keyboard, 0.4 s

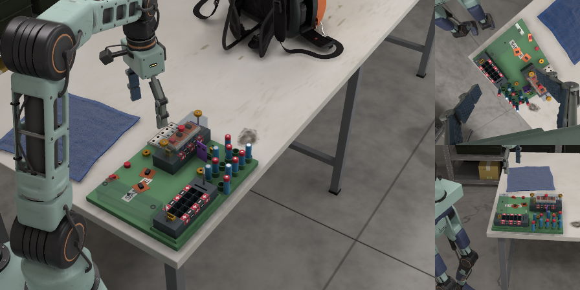R -166 889 1145, 1 100 0, -55 1 83, 118. Base. Camera 2066, 0 66 75, 100 0 0

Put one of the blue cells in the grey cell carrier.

> d69 f59 w28 q3 x69
